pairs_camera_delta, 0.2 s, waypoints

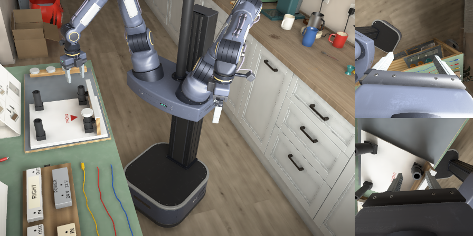R -479 -191 1549, -10 78 62, 65 -43 63, 62. L 135 -32 1145, -10 77 63, -12 62 -78, 110. Base. Camera 1879, 9 -77 -63

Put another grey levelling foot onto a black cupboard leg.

R: position x=-24 y=-20 z=+45 rotation rx=+1.6 ry=-10.6 rz=-8.8 | L: position x=+0 y=+0 z=+0 rotation rx=+0.0 ry=+0.1 rz=-0.1
